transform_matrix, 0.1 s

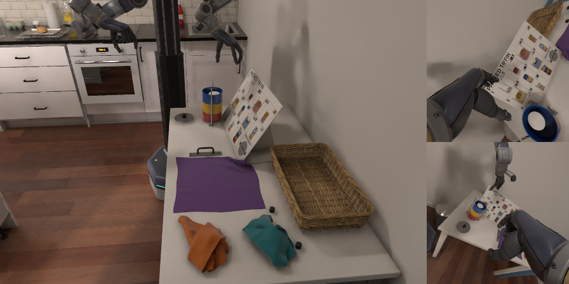R 399 -342 1240, 8 19 -98, 42 89 21, 38, tips 15 10 124, 15 84 126, 6 44 74, -10 40 66, -21 39 59. L 525 86 1163, 3 7 -100, -75 -65 -7, 86, tips 15 3 125, 21 -95 127, 4 -100 125, -12 -97 121, -28 -98 106. Base. Camera 1719 -556 1604, -75 36 -55, 43 90 0
right matrix: -0.906 0.415 0.081 0.399 0.423 0.886 0.192 -0.342 0.008 0.208 -0.978 1.240; gripper: 0.038; thumb: 0.015 0.010 0.124; index: 0.015 0.084 0.126; middle: 0.006 0.044 0.074; ring: -0.010 0.040 0.066; little: -0.021 0.039 0.059
left matrix: 0.658 -0.753 0.030 0.525 -0.753 -0.655 0.069 0.086 -0.032 -0.068 -0.997 1.163; gripper: 0.086; thumb: 0.015 0.003 0.125; index: 0.021 -0.095 0.127; middle: 0.004 -0.100 0.125; ring: -0.012 -0.097 0.121; little: -0.028 -0.098 0.106
base: 0.000 0.000 0.000

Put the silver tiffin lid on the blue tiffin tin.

right matrix: -0.906 0.415 0.081 0.399 0.423 0.886 0.191 -0.342 0.008 0.208 -0.978 1.240; index: 0.015 0.084 0.125; middle: 0.006 0.044 0.073; ring: -0.010 0.040 0.065
left matrix: 0.658 -0.753 0.032 0.537 -0.753 -0.655 0.068 0.105 -0.031 -0.069 -0.997 1.169; gripper: 0.081; thumb: 0.015 0.001 0.124; index: 0.021 -0.093 0.125; middle: 0.004 -0.095 0.125; ring: -0.012 -0.093 0.121; little: -0.028 -0.094 0.108
